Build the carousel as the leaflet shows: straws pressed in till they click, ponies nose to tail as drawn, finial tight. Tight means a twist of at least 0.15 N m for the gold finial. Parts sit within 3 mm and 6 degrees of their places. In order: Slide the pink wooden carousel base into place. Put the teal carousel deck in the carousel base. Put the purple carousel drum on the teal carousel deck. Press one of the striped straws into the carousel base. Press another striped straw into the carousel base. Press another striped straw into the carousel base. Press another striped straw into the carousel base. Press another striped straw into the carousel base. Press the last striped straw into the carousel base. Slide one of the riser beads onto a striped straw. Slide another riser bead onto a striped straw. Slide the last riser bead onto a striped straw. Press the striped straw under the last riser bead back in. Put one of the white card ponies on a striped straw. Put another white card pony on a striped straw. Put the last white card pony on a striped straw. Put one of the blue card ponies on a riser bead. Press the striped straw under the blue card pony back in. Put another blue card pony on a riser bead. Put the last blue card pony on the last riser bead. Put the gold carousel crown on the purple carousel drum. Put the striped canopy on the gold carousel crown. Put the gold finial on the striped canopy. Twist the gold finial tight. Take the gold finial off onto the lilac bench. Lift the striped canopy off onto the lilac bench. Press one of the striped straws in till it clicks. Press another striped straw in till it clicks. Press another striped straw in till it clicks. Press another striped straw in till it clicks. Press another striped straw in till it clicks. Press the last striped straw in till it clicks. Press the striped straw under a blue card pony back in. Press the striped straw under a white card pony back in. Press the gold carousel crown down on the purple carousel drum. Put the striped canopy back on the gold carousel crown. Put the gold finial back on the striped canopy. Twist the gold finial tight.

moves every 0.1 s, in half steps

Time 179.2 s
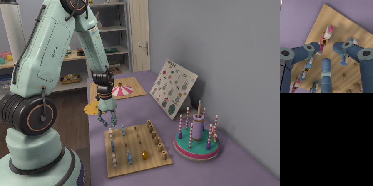C525 R455629444500600500597500523026t500479647i518511647m482510647e444487412

R500508500
R500520500
R500536500
R502544499
R502538499
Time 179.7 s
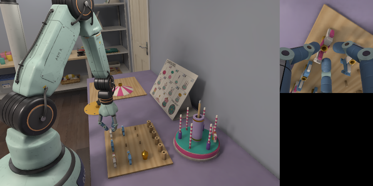C525 R456637444500600499597500523026t500479647i518511647m482510647e447491417

R500524500
R500512500
hold
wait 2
Rt500506500i496497500m505497500
hold
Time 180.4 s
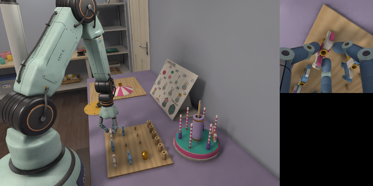C525 R456639444500600500597500523025t500480647i518510647m482510647e448494419

Rt500506500m505497500
Rt500501499i496497500m501500499
R500500500i495497500
Ri497498500
Rt500505499i499499499m503497500
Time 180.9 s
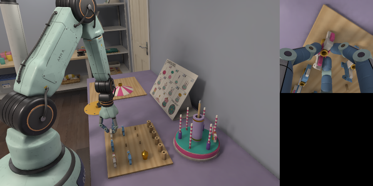C525 R456639444500600500597500523018t500482647i513508648m486509646e448494419

Rt500505499m503498500
R500492500
R500478500
R506454500500504500500
R517430500500510500500
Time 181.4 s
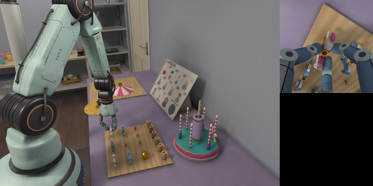C525 R456634444500600500598500522017t500483648i514509647m487509647e446490415

R543418500500520500500
R578420501500532500500
R607430502500540500500
R621442500500544500500
R627450500500548500500
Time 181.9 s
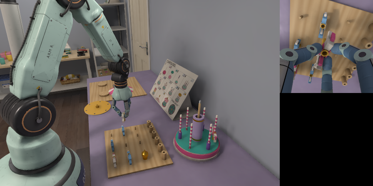C525 R478614444500600500600500492017t500483648i514509647m487509647e447483401

R628458497499550498500
R632462496499554498500
R630466495499556498500
R631466494499558498500
R631466494499558498500
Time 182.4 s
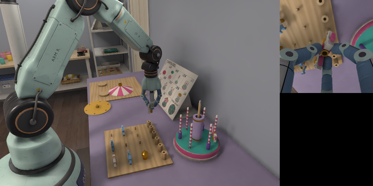C525 R513604443500600500583501444017t500483648i514509647m487509647e460489399

R629468493499556498500
R631468492499556498500
R622472491499550498500
R608480490499540498500
R584488494499530498500
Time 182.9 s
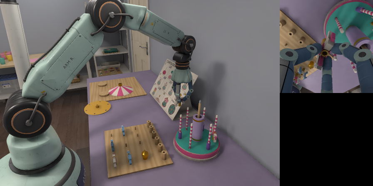C525 R546596441499600500548500412017t500483648i514509647m487509647e476502401

R555496497499518498500
R530500499499510498500
R511502500
hold
hold
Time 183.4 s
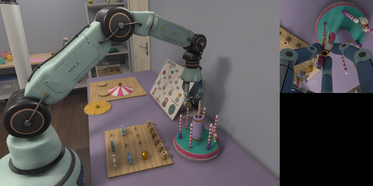C525 R554596440500600499539500408017t500483648i514509647m487509647e481508401

hold
R499502503498500501500
R497504503497500503500
R497508503497500503500
R498510501497500503500
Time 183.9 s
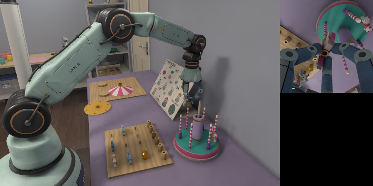C525 R554596441498600498539499408017t500483648i514509647m487509647e482509402

R498514501
R500520500
R500528500
R500532500
R500534500
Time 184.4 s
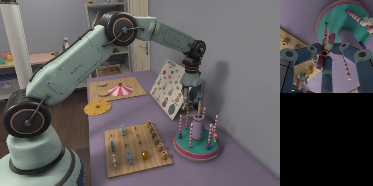C525 R553603441497600497539498408017t500483648i514509647m487509647e483512403

R500536500
R500538500
R500542500
R500548500
R500552500
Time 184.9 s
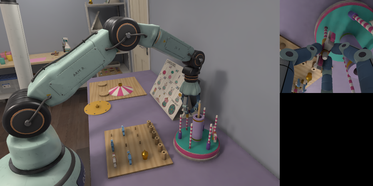C525 R554613441497600497539498408017t500483648i514509647m487509647e485516405

R499556498
R500556500
R500552500
R498544501
R500534500
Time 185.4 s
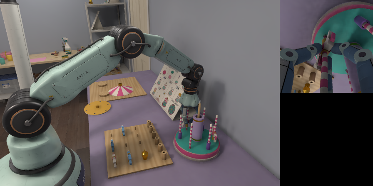C525 R553627441497600497539498408017t500483648i514509647m487509647e489523406

R500524500
hold
hold
hold
R500500500t500502499i500499499m501498499
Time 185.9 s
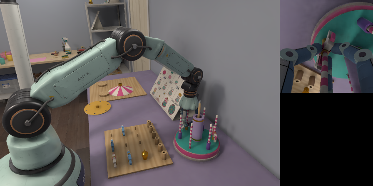C525 R553631441497600497539498408017t500483647i514509647m487509647e489524407

Rt500499500i499500500m500499500
Rt500498500i502501500m498501500
Rt500496500i504502500m496502500
Rt500495500i506503500m494503500
Rt500497500i503501500m496501500
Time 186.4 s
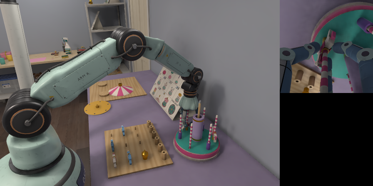C525 R553631441497600497539498408026t500479648i518511647m483512647e489524407

Rt500499499
hold
R500492500
R500478500
R500456500
R500432500
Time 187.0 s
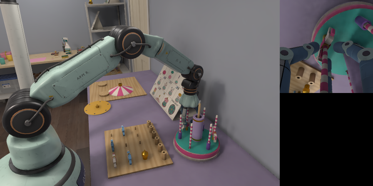C525 R553626441497600497539498408027t500479647i518511647m482511647e488522406

R500414500
R500410500
R497420499500498500500
R494440496500494500500
R482460483500484500500
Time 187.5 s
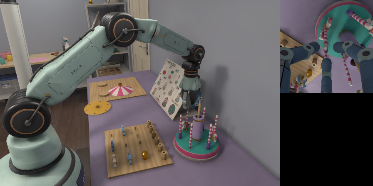C525 R553605440498600497541498409027t500479647i518511647m482511647e483512403

R466474464501468502500
R448482446501450502500
R436488433503432501500
R429494427503422501500
R429500427503418501500
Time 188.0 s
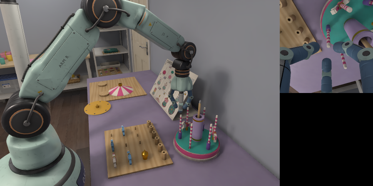C525 R539600426499600498580500440027t500479647i518511647m482511647e472495394

R432504428501416502500
R437508431501416502500
R438510432501416502500
R440512432501416502500
R442514433500416500500
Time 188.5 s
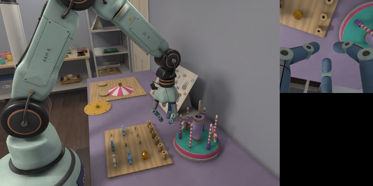C525 R521603407500600499599500514027t500479647i518511647m482511647e459484384

R442518431500414500500
R441518429501416502500
R439518424499418503500
R441518425498424501500
R447514433500434500500
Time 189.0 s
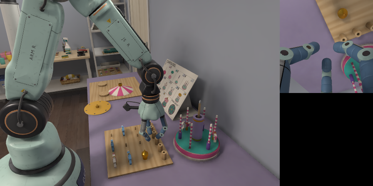C525 R505608387501600500561500579027t500479647i518511647m482511647e450478376

R459510448500450500500
R470508465498468501500
R484504481498482501500
hold
R499500498
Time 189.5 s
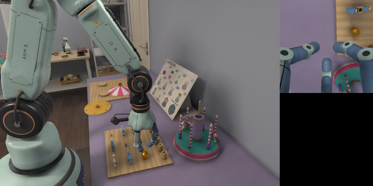C525 R498609379501600500537499593027t500479647i518511647m482511647e447477373

hold
hold
B498502500
B493507500
B486515499
B479522499
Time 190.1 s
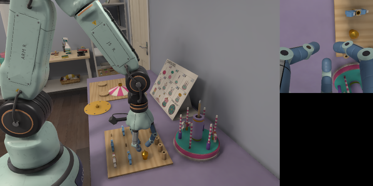C525 R495610380500600500538500593027t500479647i518511647m482511647e443477375

B474528498
B470531498
B469532498
B472530499
R502500499 B475527499
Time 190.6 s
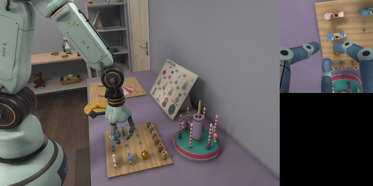C525 R477609390500600500538500592027t500479647i518511647m482511647e424477386

B480522499
B486515499
hold
hold
hold
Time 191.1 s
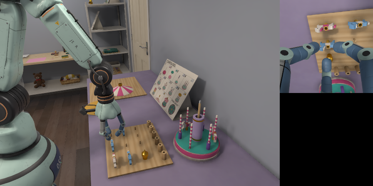C525 R467609396501600500539500592027t500479647i518511647m482511647e416477391

hold
hold
hold
hold
hold
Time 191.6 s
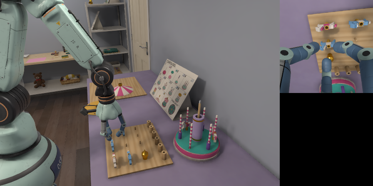C525 R468609395500600500539500592027t500479647i518511647m482511647e416477391

hold
hold
R500508500500508500500
R498516501500520500500
R498528501500540500500
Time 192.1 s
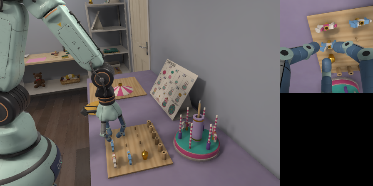C525 R468611396500600500545500589027t500479647i518511647m482511647e418477391

R496538502500558500500
R496544502500570500500
R497546503500576500500
R497544503500574500500
R496542502500566500500
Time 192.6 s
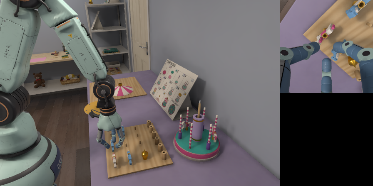C525 R467622396500600500589500546027t500479647i518511647m482511647e428482392

R498532501500548500500
R500520500500528500500
R500510500500514500500
hold
hold
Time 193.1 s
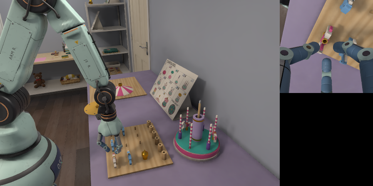C525 R467627396500600500598500522027t500479647i518511647m482511647e433485393

hold
R500510500
R501522497
R503540497501498497500
R504550498
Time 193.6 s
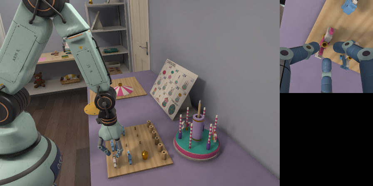C525 R467634396500600500597499522027t500479647i518511647m482511647e437488393

R502546499
R500530500500500500500
R500514500
hold
hold
Rt500505500i495497500m505496500
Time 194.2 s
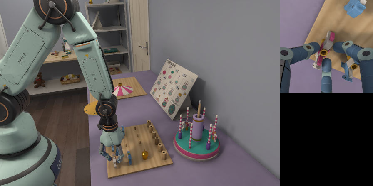C525 R467639396500600500597499523027t500479647i518511647m482511647e443493394

hold
Rt500505500m506496499
Rt500501500i495497499m506496499
Ri495496499m501499499
Ri495496499
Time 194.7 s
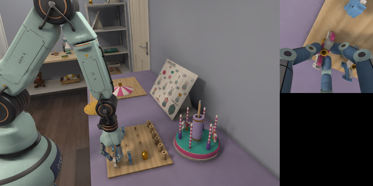C525 R467639396501600500597499523017t500482647i513508647m487508647e443493394

R500498500t500503499i499499499m503498499
R500486500m503498499
R502468499
R511444500500496500500
R529424501500490500500
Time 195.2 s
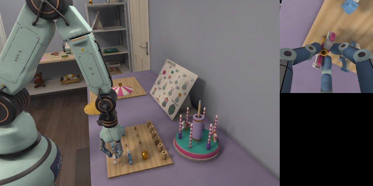C525 R468632396501600500597499524017t500482647i513508647m487508647e437488393

R562416503500484500500
R590420504501478502500
R611428509501474502500
R619438512500470500500
R625448514500468500500
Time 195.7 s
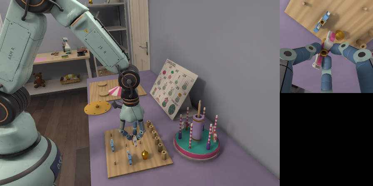C525 R492612398500600501590500544017t500482647i513508647m487508647e433485392

R626454518500468500500
R627458520499468498500
R628462523499468498500
R627464526501468497500
R627466526501470497500
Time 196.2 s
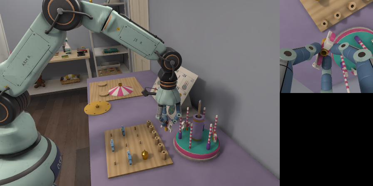C525 R526600403499600500573500569017t500482647i513508647m487508647e450499394

R616470526501474497500
R600478524501480497500
R572486518501486497500
R545494510
R521498504499498498500
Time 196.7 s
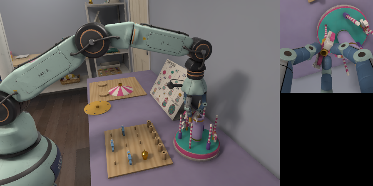C525 R549595409499600501560500580017t500482647i513508647m487508647e465519397

hold
R503500501501500497500
hold
hold
R498502501497500497500
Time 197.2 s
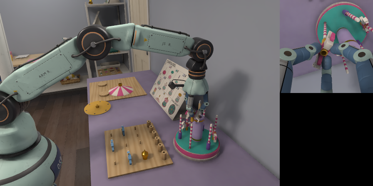C525 R550595409500600501560499580017t500482647i513508647m487508647e465520397

R499504503494500496500
R500508504495500498500
R501512502496500500500
R500516500
R500522500
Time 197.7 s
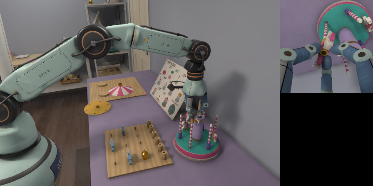C525 R550598409502600497560501580017t500482647i513508647m487508647e465520398

R500528500
R500530500
R500532500
R500536500
R500540500
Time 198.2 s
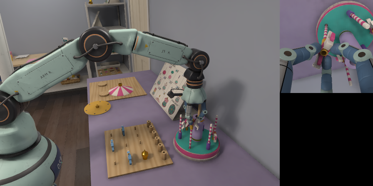C525 R550606409502600497560501580017t500482647i513508647m487508647e466522398

R500542500
R500548500
R500552500
R500556500
R500556500
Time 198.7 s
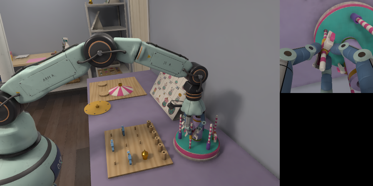C525 R550620409502600497560501580017t500482647i513508647m487508647e468527399

R500552500
R500544500
R500534500
R500522500
R500512500
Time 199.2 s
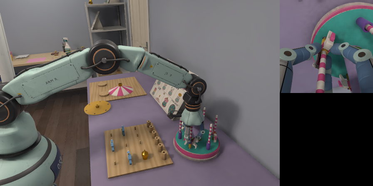C525 R550630409502600497560501580017t500482647i513508647m487508647e470533399

hold
hold
hold
Rt500502500i500499500m501499500
Rt500499500i499500500m501500500
Rt500498500i502501500m498501500
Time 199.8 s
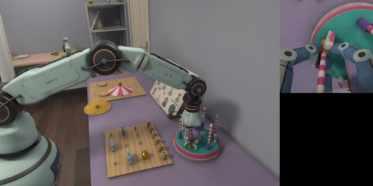C525 R550631409502600497560501580017t500481648i513508647m487508648e470533399

Rt500496500i504502500m496502500
Rt500496500m495502500
Rt500498500i504502500m495502500
Rt500500499
Rm499501499
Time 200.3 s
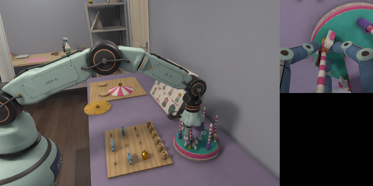C525 R550631409502600497560501580027t500478647i518511647m482511647e470533399

R500492500t500501499m500500499
R500478500
R500456500
R500434500
R500418500
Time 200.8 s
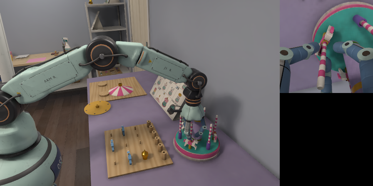C525 R550622409502600497560501580026t500479646i518511647m482511646e469528399

R500414500
R498422501
R496438500
R480460504500504500500
R454476508500508500500
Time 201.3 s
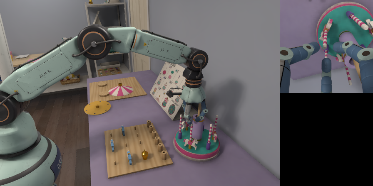C525 R548604409502600497561501579026t500479646i518511647m482511646e464519398

R424492514502516499500
R395508519503522501500
R379522521501526502500
R375534523501530502500
R375544523503532503500
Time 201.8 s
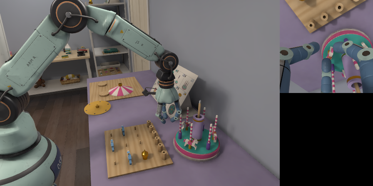C525 R521607414503600498576499565026t500479646i518511647m482511646e448498400

R376550518503534503500
R377552516501534502500
R379554515501532502500
R380552512502530504500
R376550509502528504500
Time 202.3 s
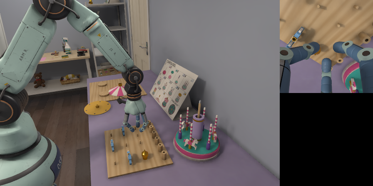C525 R488621419501600499592499539026t500479646i518511647m482511646e437489403

R382544507501524502500
R394532504503520501500
R415524502503516501500
R444514501501510502500
R470508501
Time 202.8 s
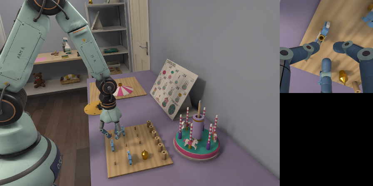C525 R463629420501600500597499523026t500479646i518511647m482511646e431486405

hold
hold
hold
R500510500
R498520501
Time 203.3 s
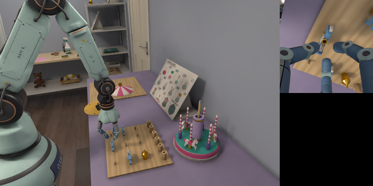C525 R461630420500600500597500522026t500479646i518511647m482511646e432487406

R498534501
R500542500
R500538500
R500526500
hold
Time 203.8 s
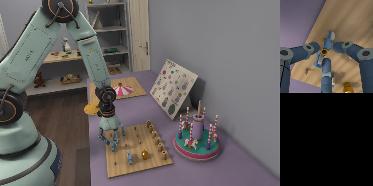C525 R461639420500600500597500522026t500479646i518511647m482511646e439493409

hold
R498500501
hold
Rt500505500i495497500m504498500
hold
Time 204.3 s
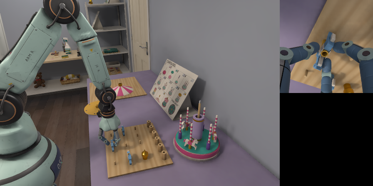C525 R461639420500600500597500523026t500479646i518511647m482511646e439493409

Rt500505500i495497500m504498500
Rt500500501i495497499m504497500
Rt500499500i500499499m504497500
Rm504497500
Rt500503499i498498499m501499499
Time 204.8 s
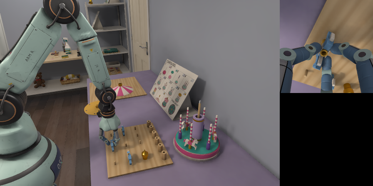C525 R461639420500600500597500523018t500481647i514508647m487508647e439493409

Rt500504499
R500498500
R500488500
R502476499m501498499
R504466498
